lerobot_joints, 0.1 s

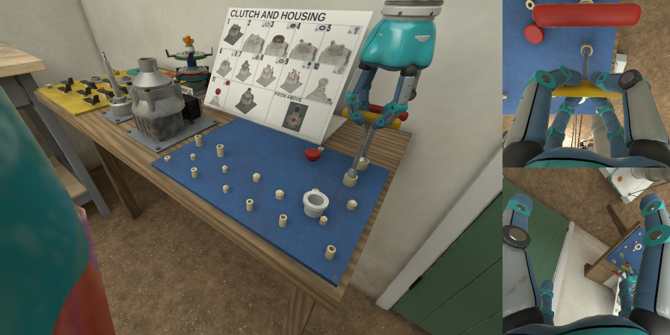R joints 122 70 -78 95 127 -109 -32, 383 -249 1301, 0 0 -100, 0 100 0, 126, tips 0 -73 123, 72 0 123, 0 72 123, -72 0 123. L joints 77 45 -75 92 -94 84 26, 487 168 940, 1 0 -100, 80 -60 0, 18, tips 0 15 122, 16 0 122, 0 -16 122, -16 0 122. Torso joints 480. Base. Head 47 37. Camera 135 64 1087, 54 58 -61, 73 -68 0
{"right_j1.pos": 121.6, "right_j2.pos": 70.1, "right_j3.pos": -77.6, "right_j4.pos": 95.3, "right_j5.pos": 126.7, "right_j6.pos": -109.4, "right_j7.pos": -32.4, "right_grip.pos": 100, "right_thumb_x.pos": 0.0, "right_thumb_y.pos": -72.6, "right_thumb_z.pos": 123.2, "right_index_x.pos": 72.4, "right_index_y.pos": 0.0, "right_index_z.pos": 123.3, "right_middle_x.pos": 0.0, "right_middle_y.pos": 72.4, "right_middle_z.pos": 123.3, "right_ring_x.pos": -72.4, "right_ring_y.pos": 0.0, "right_ring_z.pos": 123.3, "left_j1.pos": 77.1, "left_j2.pos": 44.6, "left_j3.pos": -74.9, "left_j4.pos": 92.1, "left_j5.pos": -94.5, "left_j6.pos": 83.6, "left_j7.pos": 26.1, "left_grip.pos": 14, "left_thumb_x.pos": 0.0, "left_thumb_y.pos": 15.2, "left_thumb_z.pos": 121.9, "left_index_x.pos": 15.9, "left_index_y.pos": 0.0, "left_index_z.pos": 121.9, "left_middle_x.pos": 0.0, "left_middle_y.pos": -16.4, "left_middle_z.pos": 121.8, "left_ring_x.pos": -15.7, "left_ring_y.pos": 0.0, "left_ring_z.pos": 121.8, "t1.pos": 479.8, "forward.pos": 0.0, "left.pos": 0.0, "turn_left.pos": 0.0, "pan.pos": 47.2, "tilt.pos": 37.4}

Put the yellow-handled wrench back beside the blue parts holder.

{"right_j1.pos": 121.6, "right_j2.pos": 70.1, "right_j3.pos": -77.6, "right_j4.pos": 95.3, "right_j5.pos": 126.7, "right_j6.pos": -109.4, "right_j7.pos": -32.4, "right_grip.pos": 100, "right_thumb_x.pos": 0.0, "right_thumb_y.pos": -72.5, "right_thumb_z.pos": 123.2, "right_index_x.pos": 72.3, "right_index_y.pos": 0.0, "right_index_z.pos": 123.3, "right_middle_x.pos": 0.0, "right_middle_y.pos": 72.3, "right_middle_z.pos": 123.3, "right_ring_x.pos": -72.3, "right_ring_y.pos": 0.0, "right_ring_z.pos": 123.3, "left_j1.pos": 76.9, "left_j2.pos": 44.4, "left_j3.pos": -75.1, "left_j4.pos": 92.1, "left_j5.pos": -94.7, "left_j6.pos": 83.3, "left_j7.pos": 26.2, "left_grip.pos": 3, "left_thumb_x.pos": -2.0, "left_thumb_y.pos": -1.9, "left_thumb_z.pos": 111.2, "left_index_x.pos": -1.1, "left_index_y.pos": 6.0, "left_index_z.pos": 112.9, "left_middle_x.pos": -8.0, "left_middle_y.pos": 3.5, "left_middle_z.pos": 109.9, "left_ring_x.pos": 8.4, "left_ring_y.pos": 5.0, "left_ring_z.pos": 106.8, "t1.pos": 479.8, "forward.pos": -0.3, "left.pos": 0.1, "turn_left.pos": 0.0, "pan.pos": 47.1, "tilt.pos": 37.4}
